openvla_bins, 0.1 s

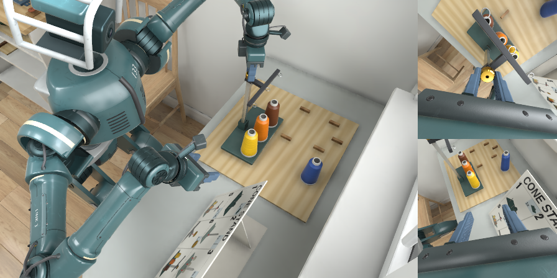R -10 68 820, 50 7 86, 66 61 -43, 60. L 127 -200 1024, 0 58 81, 0 81 -58, 27. Base. Camera 1770, -1 -58 -81

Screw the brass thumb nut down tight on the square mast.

128 128 128 128 128 128 138 128 128 128 127 152 163 0 128 128 128
